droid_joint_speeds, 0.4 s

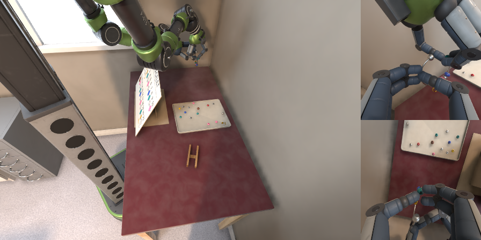R joints -33 25 75 -35 -77 -137, 596 14 223, -4 -19 -98, -98 22 -1, 2, tips 0 -11 129, 12 11 131, -12 6 129. L joints 6 14 66 65 -91 -29, 629 64 231, 63 -77 -14, -72 -51 -47, 0, tips 0 3 129, 12 -6 132, -12 -6 132. Torso joints 784. Base. Camera -38 -600 732, 42 49 -77, 78 -63 2

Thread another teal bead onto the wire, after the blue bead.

[0.01, 0.00, -0.04, 0.00, 0.04, 0.02, 1.00, 0.000, 0.000, 0.000, 0.000, 0.000, 0.000, 0.000, 0.000, 0.000, 0.00, 0.00, 0.00, 0.00, 0.00, 0.00, 1.00, 0.000, 0.000, 0.000, 0.000, 0.000, 0.000, 0.000, 0.000, 0.000, 0.000, 0.000, 0.000, 0.000]
